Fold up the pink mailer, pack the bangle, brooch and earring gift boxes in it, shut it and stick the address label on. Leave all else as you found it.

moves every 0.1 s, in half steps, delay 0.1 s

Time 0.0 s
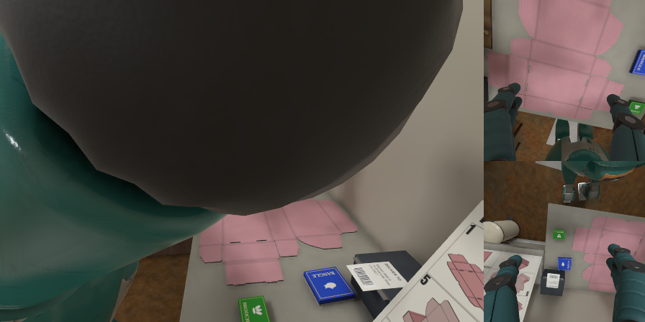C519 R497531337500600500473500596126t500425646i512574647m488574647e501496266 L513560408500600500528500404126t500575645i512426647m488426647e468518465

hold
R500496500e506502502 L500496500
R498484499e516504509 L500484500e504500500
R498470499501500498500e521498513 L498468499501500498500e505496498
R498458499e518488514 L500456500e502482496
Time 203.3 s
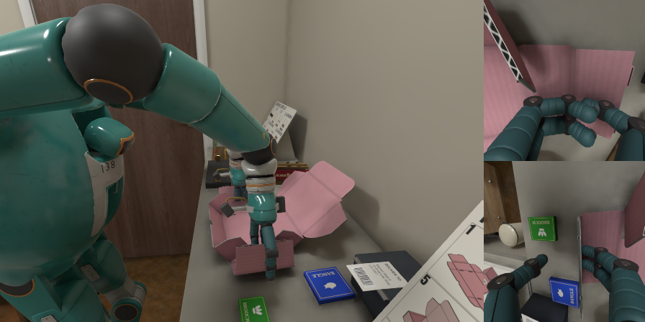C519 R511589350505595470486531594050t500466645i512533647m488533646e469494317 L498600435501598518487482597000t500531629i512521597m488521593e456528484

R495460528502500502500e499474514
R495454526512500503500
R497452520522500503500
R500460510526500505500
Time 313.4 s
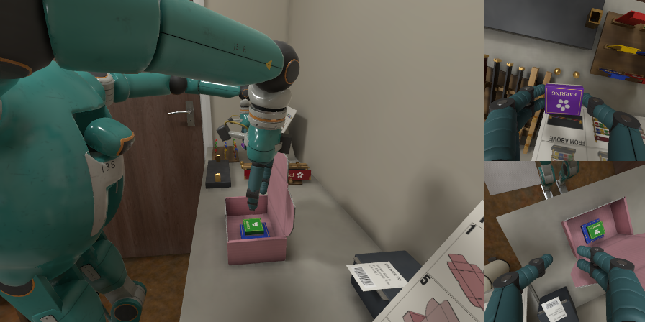C519 R507554356489597520526483595034t500475645i512526646m488526646e457486296 L505575525499600501477499597050t500533645i512466647m488466646e432507523

R502478498515530513500t500512497i500491498m500491498 L491494389498504500500e504488496
R500480498517532515500t500502500i500499500m500499500 L493502390498506502500
R502476498517532513500t500509497i500493498m500493498 L497500390
R500478496515530513500t500495501i500502501m500502501 L495502390500506500500
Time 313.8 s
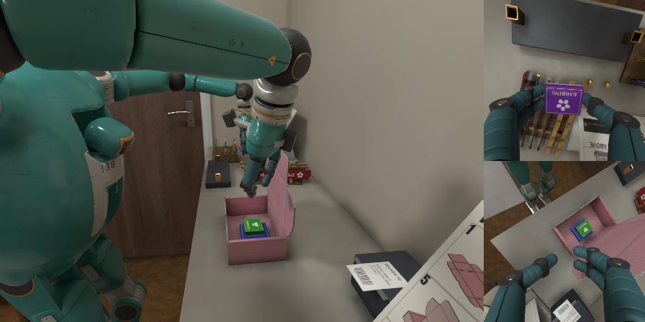C519 R507549356486593535549476584024t500481644i512521646m488521646e455487293 L503574501500600500481500598050t500533645i512466647m488466646e432503522

R500480498515530513500e485496483 L495502390500506500500
R502480498515530513500t500494502 L495500390498504500500
R504478500515530513500 L493502390498504502500e538500464
R506478500515530513500 L495502390498506500500e540498456
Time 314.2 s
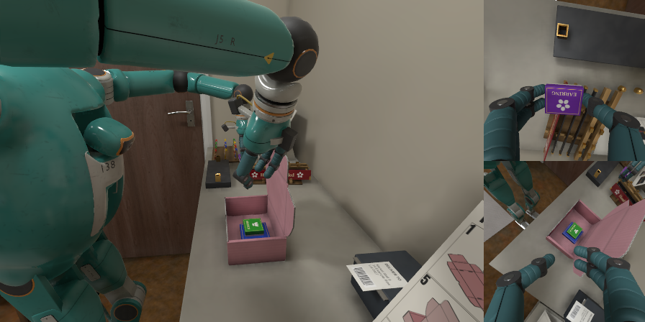C519 R507544356487587548569473567029t500477645i512522646m488522646e452486289 L502574477500600500484500599050t500533645i512466647m488466646e438504517

R508478500516530511500 L495500390500506500500e542504452
R510478502517532511500 L495498390500506500500e543506446
R512484503517532513500 L493504390e543510442
R518478505515530513500 L499500390498504500500e541506434
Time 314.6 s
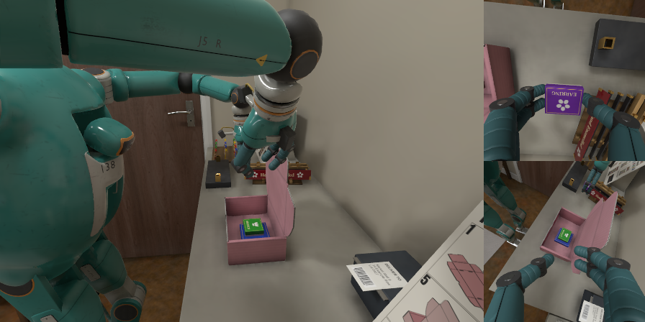C519 R509539357493579561585473545030t500476646i512523647m488523646e449487286 L500574453499600500489500599050t500533645i512466647m488466646e448505506

R522480507515530513500 L501504390
R528480509515530513500 L507502390500502500500
R532482510515530513500 L511504390
R533484512515530513500 L513504391
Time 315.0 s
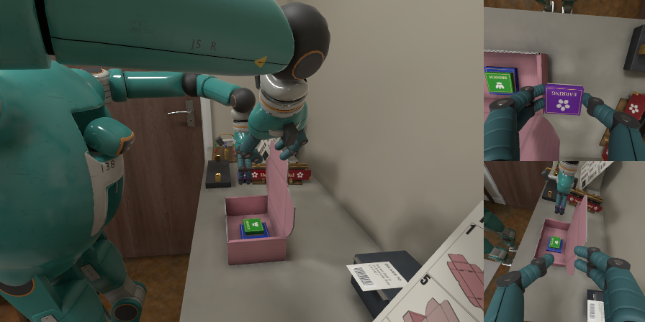C519 R515534358500571570595478522030t500476646i512523647m488523646e447487284 L501575429499600500490500600050t500533645i512466647m488466646e457507490

R533482512516532511500 L515504391
R528484509514526509500e500516496 L513504393e521502399
R520488507510518506500e502518496 L513508393
R512496503506510504500 L514534415
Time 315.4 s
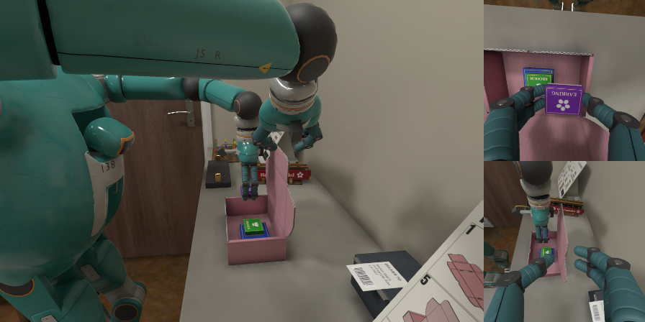C519 R522530361510564576599485500030t500476646i512523647m488523646e448489284 L504576405499600500490500600050t500533645i512466647m488466646e463509468

L517566443
L513576475
R500500502 L506562492
L502536500
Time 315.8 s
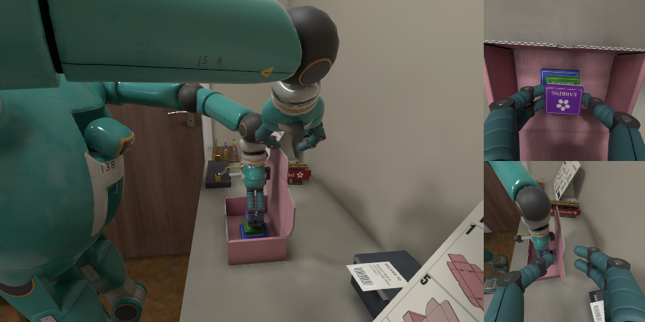C519 R523530361512563577599486496030t500476646i512523647m488523646e448490284 L507589394498600500490500600050t500533645i512466647m488466646e462516451

hold
L500504502
hold
hold
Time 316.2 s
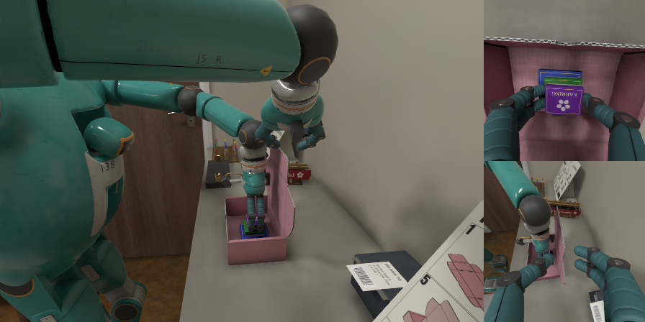C519 R523530361512563577599486496030t500476646i512523647m488523646e448490284 L508591394499600500490500600050t500533645i512466647m488466646e462519451

hold
Lt500493499i500506499m500505500
Lt500498500i500501500m500501500
Lt500501500i500499500m500499500
Lt500502500i500498500m500498500
L500504502t500503500i500497500m500496500
Lt500506500i500494500m500495500
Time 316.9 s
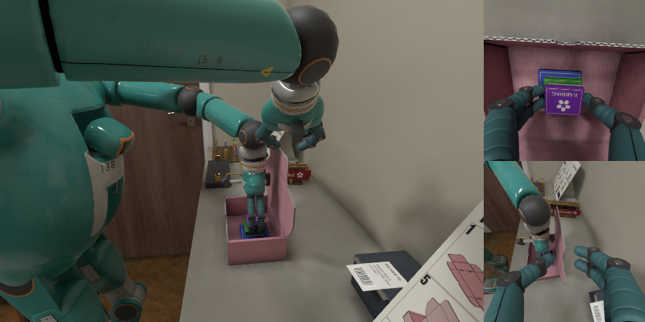C519 R523530361512563577599486496030t500476646i512523647m488523646e448490284 L508591394499600500490500600054t500535646i512465647m488464646e462519451

Lt500507500i500493500m500493500
Li500492500
Lt500503500i500496500m500498500
Li500499500m500501500
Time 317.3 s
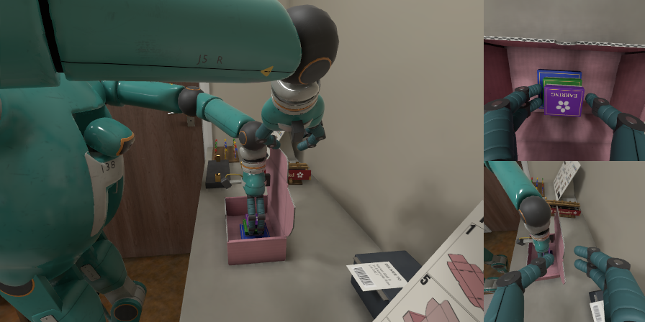C519 R523530361512563577599486496030t500476646i512523647m488523646e448490284 L508592394499600500490500600067t500542646i512458647m488458646e462519451

Li500502500
hold
L500496500
L498480500
L496462500
L494446500
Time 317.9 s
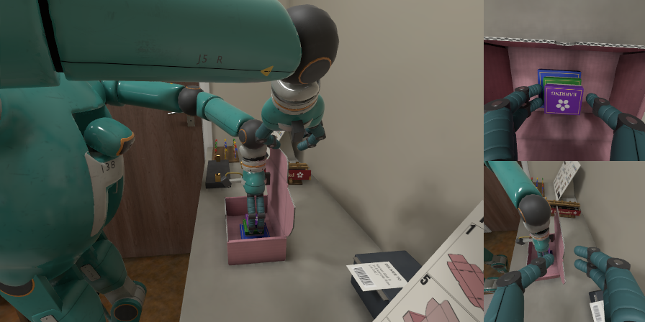C519 R523530361512563577599486496030t500476646i512523647m488523646e448490284 L507590394499600500490500600066t500542646i512459647m488459646e462518451

L494442500
L496450498e504466506
L496468498
L498484500
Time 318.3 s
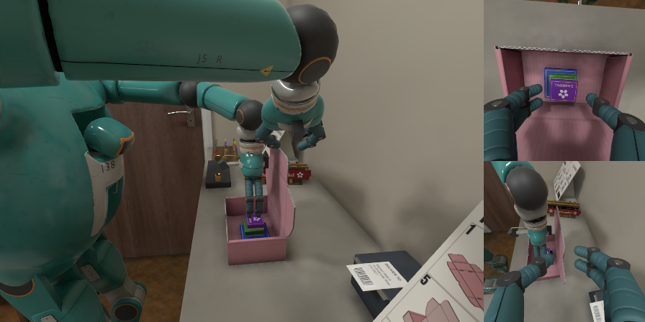C519 R523530361512563577599486496030t500476646i512523647m488523646e448490284 L506578394499600500490500600066t500542646i512459647m488459646e463511454

hold
hold
R500504504 L495500512502500492500t500498500i500502500m500502500
R502508510 L489500523503500482500t500490500i500510500m500510500
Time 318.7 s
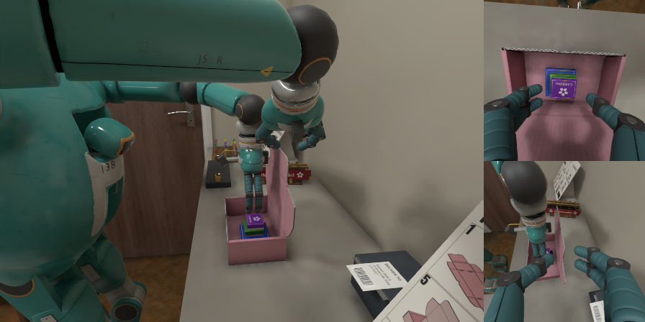C519 R523530361512563577599486496030t500476646i512523647m488523646e448490284 L506576394499600500490500600066t500542646i512459647m488459646e463510454

R501512516500502502500e506516502 L484500537501500474500t500488500i500512500m500512500
R501514518e508518502 L480500547502500468500t500488500i500512500m500512500
R501516518 L476500549504500466500t500489500i500512500m500511500
R501514518 L476500549504500466500t500492498i500506499m500506499
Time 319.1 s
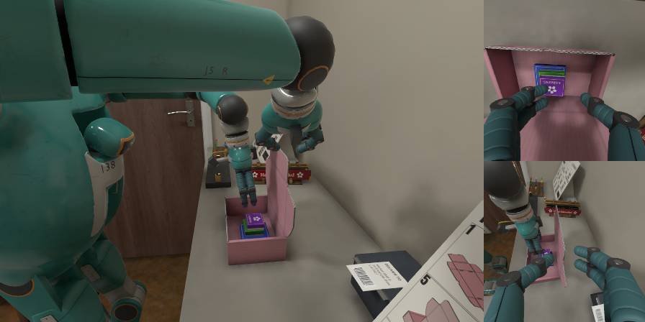C519 R523532364512563577599487495030t500476646i512523647m488523646e450493285 L503576401518598502490500600045t500532646i512469647m488469646e463507467

R499514516500500502500 L478498547504500466500t500497500i500502500m500502500
R501516516 L476502547504500468500t500494498i500504499m500504499
R501516518 L476508549504500468500t500486496i500511498m500511498
R501514516 L478514547504500468500t500498500i500502500m500502500e488502535
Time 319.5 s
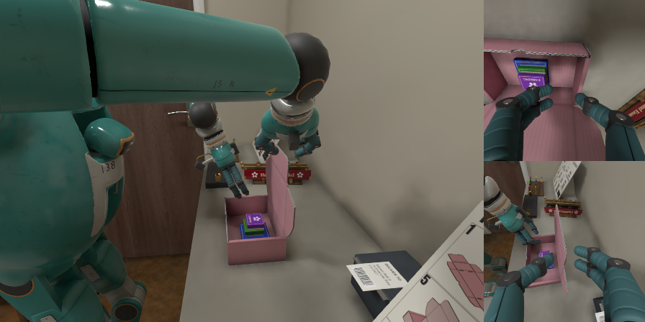C519 R523535368511563577599488496030t500476646i512523647m488523646e451494286 L498576412542591504490500600032t500524645i512475646m488475646e460504480

R501510512 L485526529501500478500t500492498i500507499m500507499e493512518
R502508508500500502500 L491534512500500490500t500508503i500496502m500496502
L498524502i500497501
R500500502 L500508500
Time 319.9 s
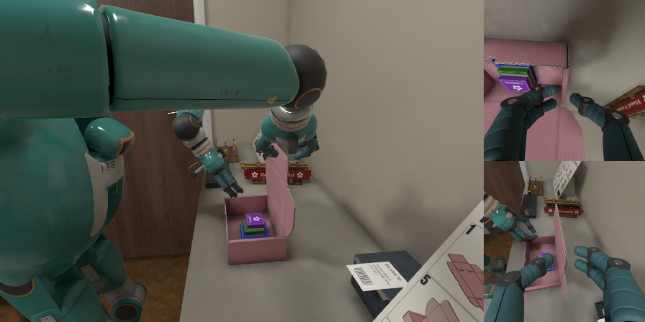C519 R523538371511563577599489496030t500476646i512523647m488523646e453495288 L495581419557582505490500600018t500517643i512481646m488481645e459506485

L500500500m500498500
Li500499500
hold
hold
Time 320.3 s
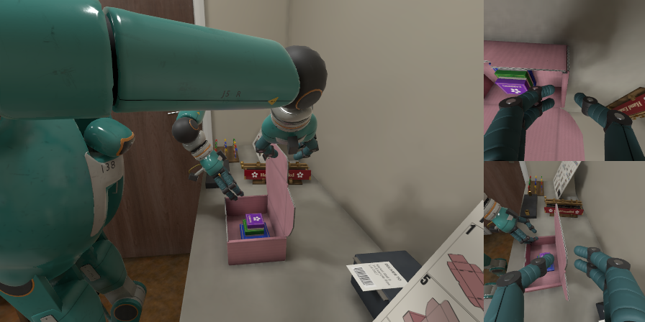C519 R523538371510563577599489496030t500476646i512523647m488523646e453495288 L495582419557582506490500600029t500524646i512477647m488477646e459507485

R500502498
hold
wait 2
R500506508 L500506500
R501512516 L500512500
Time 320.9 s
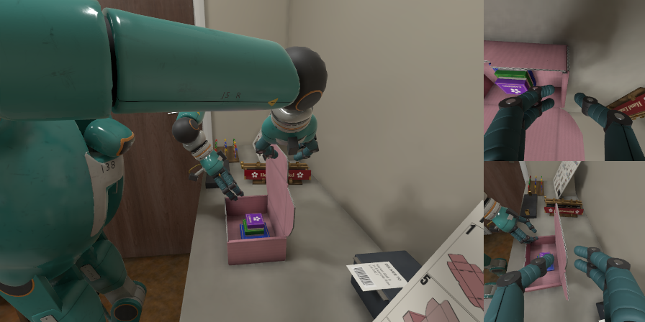C519 R523538371511563577599489496030t500476646i512523647m488523646e453495288 L495582419557582506490500600029t500524646i512477647m488477646e459507485

R501520524500498500500 L500516500
R501522530 L500520500
R500524534 L500522500
R500524532498500498500 L500522500
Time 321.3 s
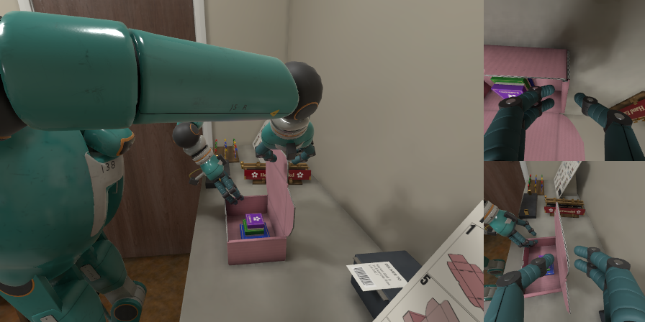C519 R523542376510563577599489497030t500476646i512523647m488523646e455497290 L495586419557582506490500600029t500524646i512477647m488477646e459509484

R501520526 L500516500
R501512518 L500510500500500498500
L500506500
hold
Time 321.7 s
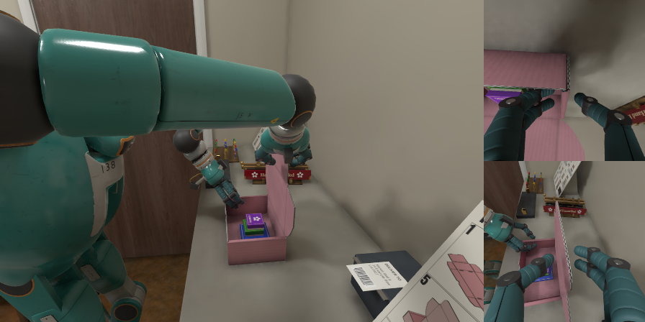C519 R523546382510563577599488497030t500476646i512523647m488523646e457499293 L495589419557582506490500599029t500524646i512477647m488477646e459512484

hold
R500502500
hold
R500500500
Rt500505500i500495500m500495500 Lt500495500i500505500m500505500
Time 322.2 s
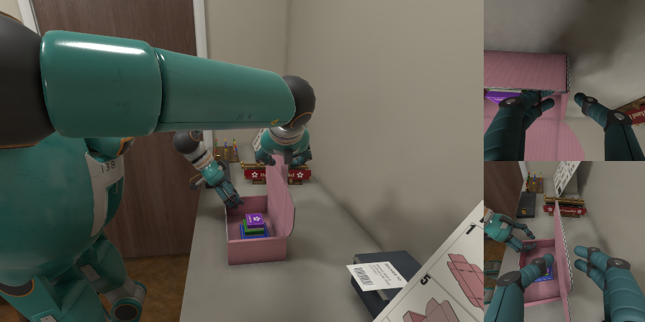C519 R523546382510563577599488497030t500476646i512523647m488523646e458499293 L495589419557582506490500599029t500524646i512477647m488477646e459512484

hold
Rt500505500i500495500 Lt500495500i500505500
Rt500505500i500495500m500495500 Lt500495500i500505500m500505500
Rt500505500i500495500m500495500 Lt500495500i500505500m500505500
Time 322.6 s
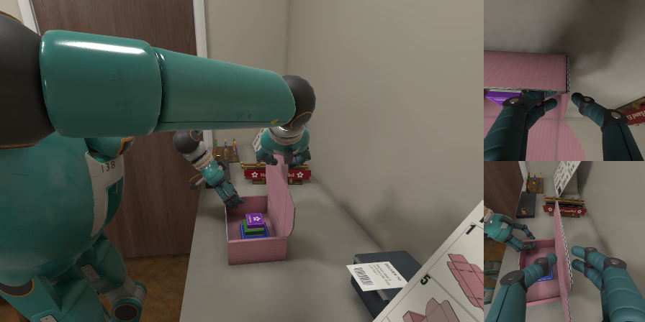C519 R523546382510563577599488497020t500481646i512518647m488518646e458499293 L495589419557582506490500599020t500519646i512482647m488482646e459512484

Rt500505500i500495500m500495500 Lt500495500i500505500
Rt500505500i500495500m500495500 Lt500495500i500505500m500505500
Rt500505500i500495500m500495500 Lt500495500i500505500m500505500
Rt500505500i500495500m500495500 Lt500495500i500505500m500505500
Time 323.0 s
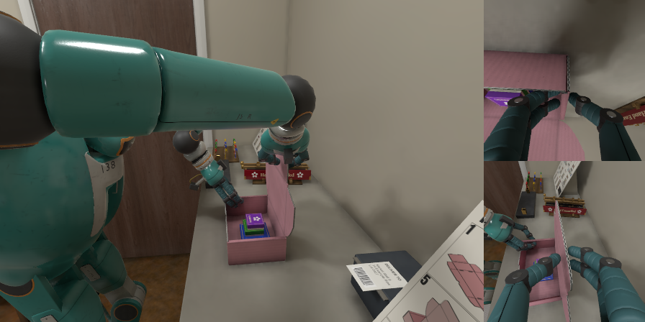C519 R523546382510563577599488497009t500487646i512513647m488513647e458499293 L495589419557582506490500599009t500513646i512487647m488487647e459512484

Rt500505500i500495500m500495500 Lt500499500i500501500m500501500
Rt500505500i500495500m500495500 Lt500490495i500508496m500507497
Rt500503500i500495500m500495500 L500500500t500481489i500515492m500514493
Rt500505497i500496498m500496498 Lt500474485i500521490m500520490
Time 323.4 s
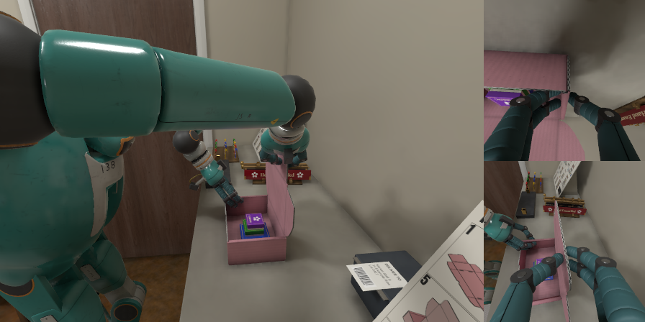C519 R523546381510563577599488497000t500491646i512509647m488508647e457499293 L495589419557582506490500599005t500511646i512489647m488489647e459512484

Rt500515492i500488494m500489494 Lt500476486
Rt500524485i500482490m500483490
Rt500525485i500481490m500482490
Ri500481490m500482490
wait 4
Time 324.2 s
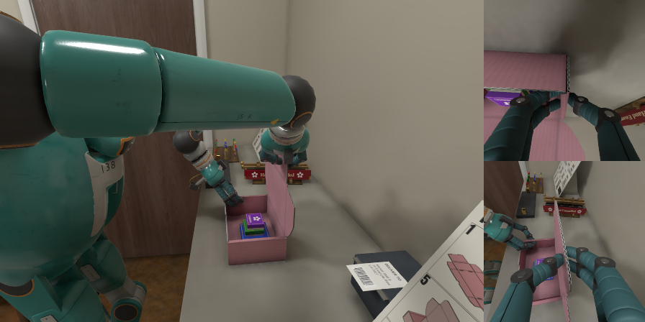C519 R523546382510563577599488497000t500493645i512507646m488507646e458499293 L495589419557582506490500600003t500510645i512490646m488489646e459512484

hold
R494500500500498492500
R484502499503496476500
R476504497504494466500e472498465
R476506497502492462500
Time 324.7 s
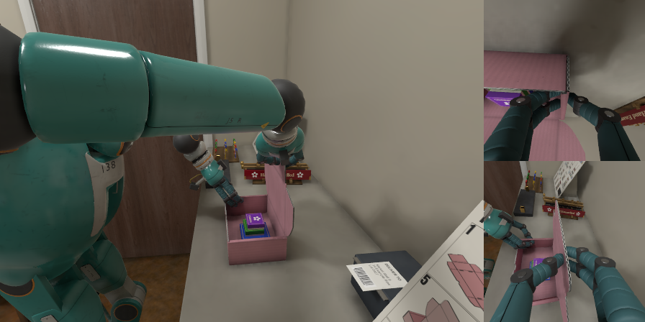C519 R521546381516561578597477498000t500493645i512507646m488506646e456499290 L495589419557582506490500600003t500510645i512490646m488490646e459512484

R480508497500492462500
R482508497500492462500
R482512497500492462500i500478489m500483492
R484514497500494464500
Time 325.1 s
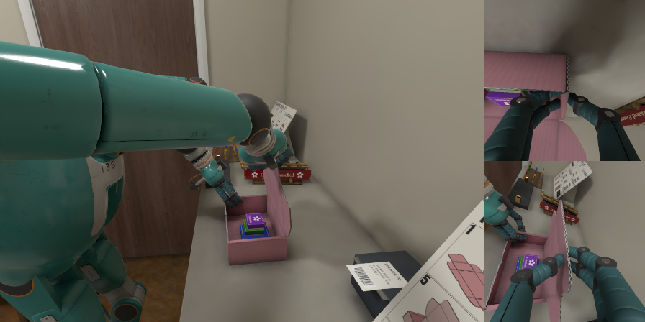C519 R517547381528554580586450503000t500493644i512509647m488506645e450500283 L495589419557582506490500600003t500510645i512489646m488489646e459512484

R484516497498494464500
R486520497496492462500t500523487i500476488m500484492
R488522495494492462500
R490524498492492464500t500522487i500474486
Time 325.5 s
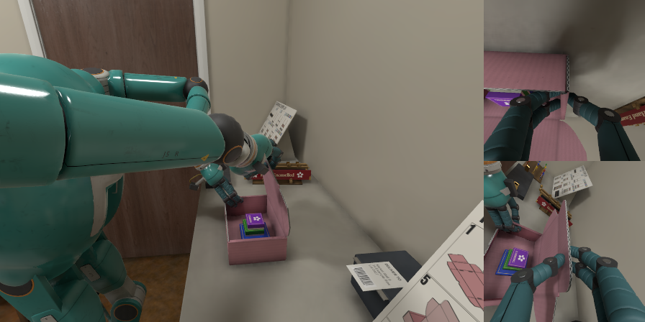C519 R514548381538545581569428507000t500494644i512511647m488505646e445503279 L495589419557582506490500599003t500510645i512489646m488490646e459512484

R492526498490492463500
R494530498490492465500
R496530498488494465500
R498528498488496463500i500476488e513462515
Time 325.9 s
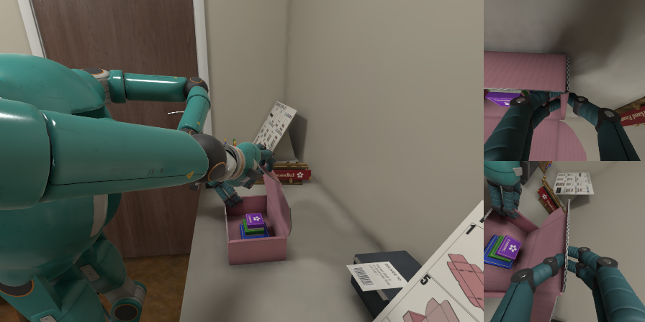C519 R512551381545537581546412515000t500494644i512509646m488506646e443505277 L495589419557582506490500599003t500510645i512489646m488490646e459512484

R498524498488496463500e515464517
R498524498486498465500
R500526498486498465500
R502524498486500463500
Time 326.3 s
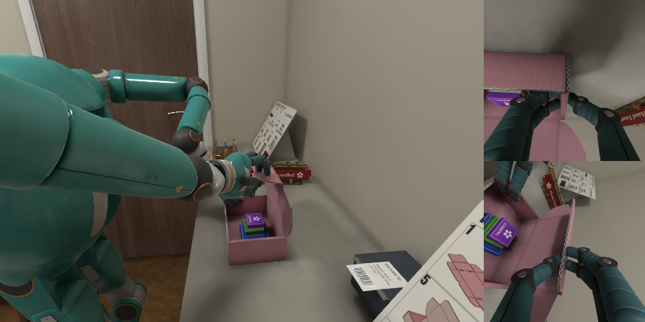C519 R511554381553530579520405523000t500493645i512509646m488506646e446497280 L495589419557582506490500599003t500510645i512489646m488490646e459512484

R504526498486502465500
R504524498486504465500i500478490
R506524498488506465500
R506524500488506465500
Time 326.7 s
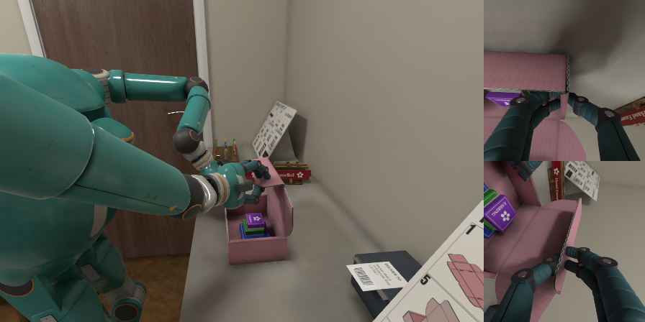C519 R511557381561521576494405531000t500492645i512508646m488506646e449498283 L495589419557582506490500599003t500510645i512489646m488490646e459512484

R508526500486508465500
R510524500486510465500t500525485m500484492
R508522500487510473500
R504518498491506488500
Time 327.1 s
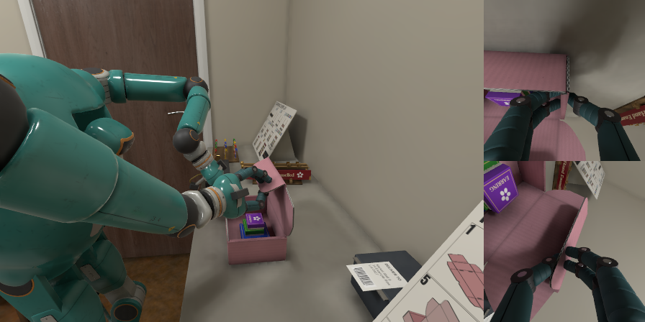C519 R513560381569508572471412538000t500491646i512509646m488505645e453504286 L495589419557582506490500599003t500510645i512490646m488490646e459512484

R502510498496502506500
R502502498501498524500
R500496496502496536500
R498494496504494538500
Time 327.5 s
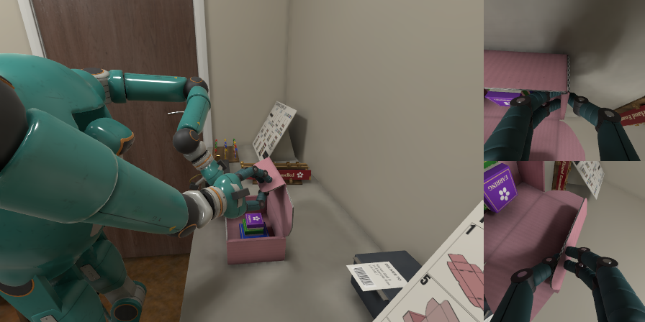C519 R512559381567511573476410536000t500491646i512509646m488505645e452504286 L495589419557582506490500599003t500510645i512490646m488490646e459512484

R500494496506496538500t500526484m500485493
R502492496506498538500
R504490496506498540500
R504488496508498540500
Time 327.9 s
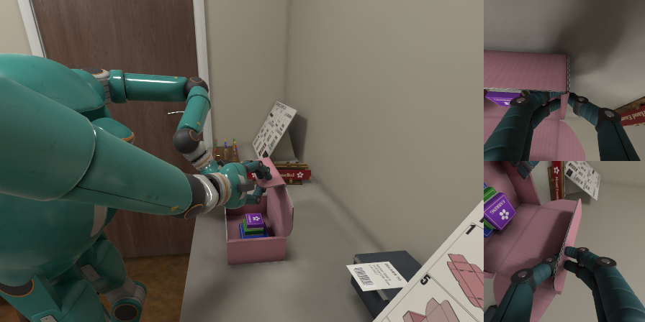C519 R512557381559524577501404529000t500492646i512507646m488505645e449499283 L495589419557582506490500600003t500510645i512490646m488490646e459512484

R506488496508500538500t500526484i500481491
R506488498508500538500
R508488500508502538500
R508488498508502538500
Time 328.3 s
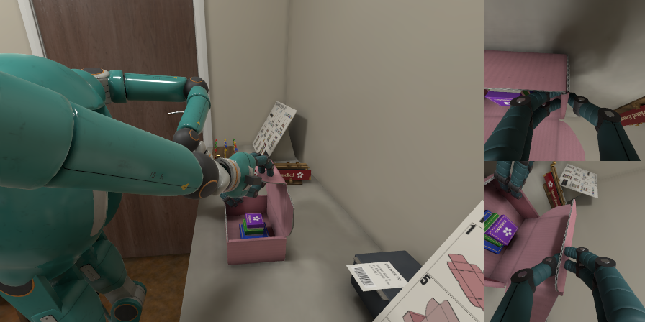C519 R513554381550534579528407523000t500492646i512507646m488506646e446498280 L495589419557582505490500600003t500510645i512490646m488490646e459512484

R510488498508504536500
R510488498508504536500
R508488502507502528500
R504496502503502514500
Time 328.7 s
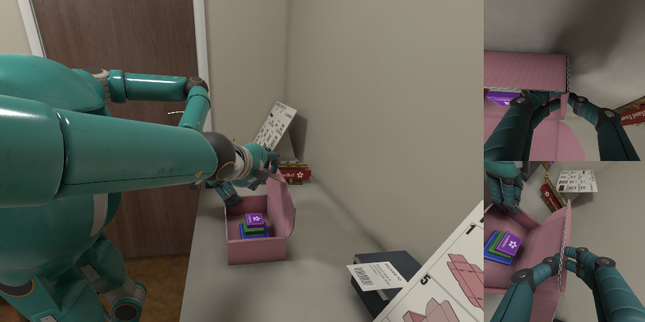C519 R515551381542542580552416516000t500492645i512507646m488506646e444505278 L495589419557582506490500600003t500510645i512490646m488490646e459512484

hold
R500500500
hold
Rt500513493i500490495m500491496
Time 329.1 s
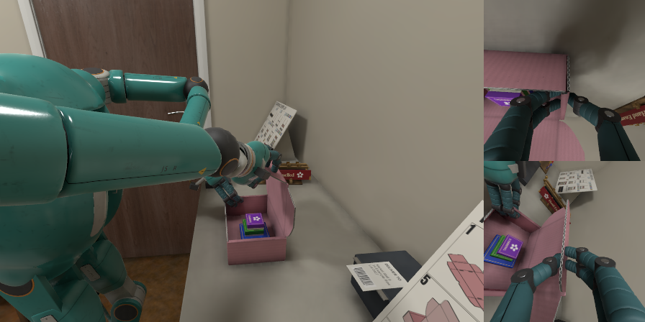C519 R515551381541543580555418515000t500492645i512507646m488506646e445505278 L495589419557582506490500600003t500510645i512490646m488490646e459512484

Rt500501500i500499500m500499500
Rt500498500i500501500m500501500
Rt500497500i500503500m500503500
Rt500497500i500504500m500504500
Rt500492499i500508500m500509500
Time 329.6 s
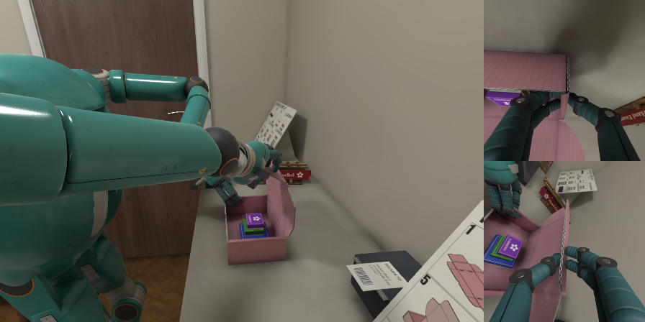C519 R515551381541543580555418516002t500489646i512509646m488509646e445505278 L495589419557582506490500600003t500510645i512490646m488490646e459512484

Rt500488499i500512500m500513500
hold
Rt500494500i500507500
hold
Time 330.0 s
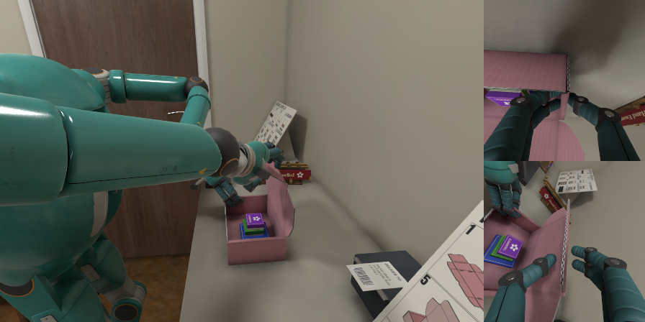C519 R515551381541543580555418516024t500478645i512520646m488520646e445505278 L495589419557582506490500600003t500510645i512490646m488490646e459512484

hold
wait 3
R496498494
R491496486
R485492475
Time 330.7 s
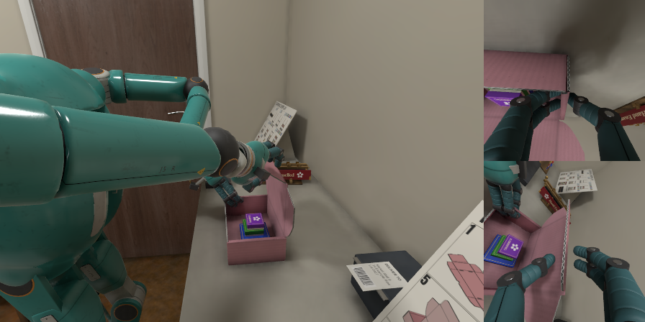C519 R514550380541543580555418516027t500477645i512522646m488522646e444505278 L495589419557582506490500600003t500510645i512490646m488490646e459512484

R482486467
R478484461
R476484461
R479488471
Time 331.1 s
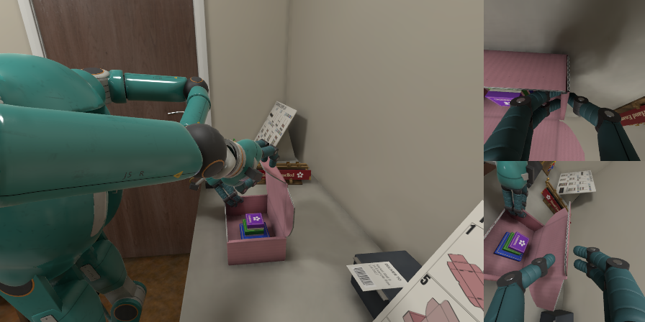C519 R510547372541543580555418515027t500477645i512522646m488522646e437505273 L495589419557582506490500600003t500510645i512490646m488490646e459512484

R491496486
hold
R502500500
hold
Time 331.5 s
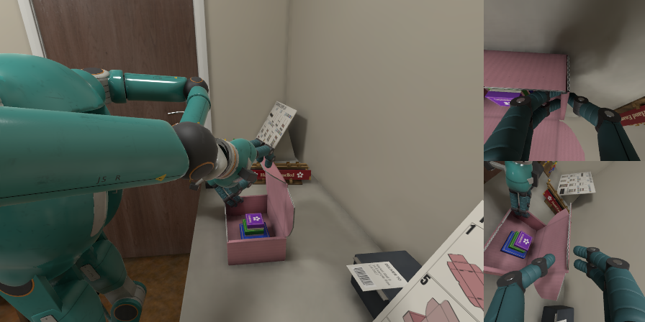C519 R508547369541543580555418516027t500477645i512522646m488522646e433504270 L495589419557582506490500600003t500510645i512490646m488490646e459512484

hold
R502500496496494494500 Lt500482491i500515493m500515493
R502502494493488488500 Lt500494497i500505498m500505498
R502504492489484483500 Lt500501500i500499500m500499500
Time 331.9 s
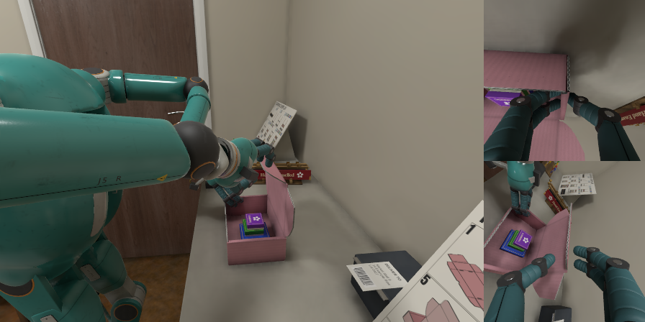C519 R508546369540543581552417519027t500477645i512522646m488522646e433505270 L495589419557582506490500600004t500510645i512490646m488489646e459512484

R502504490485480477500 Lt500502500i500498500m500498500
R503502488483476475500 Lt500503500i500497500m500497500
R505502488483476475500 L500496500t500503500i500496500m500496500
R505502488483478475500 L500476500t500510500i500491500m500491500
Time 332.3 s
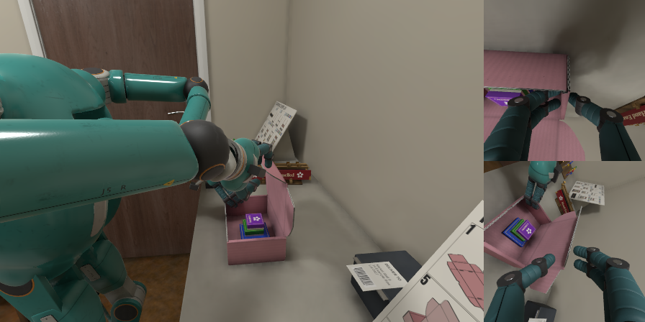C519 R509547367535546582533413535027t500477645i512522646m488522646e433508270 L495589419557582506490500599010t500514645i512487647m488487646e459512484

R503504488483478475500 L500452502500502500500t500509500
R503502488485478475500 L500432508500510496500
R505502488485478475500 L499428516502520492500e484442537
R503502488483478475500 L501440520501528488500
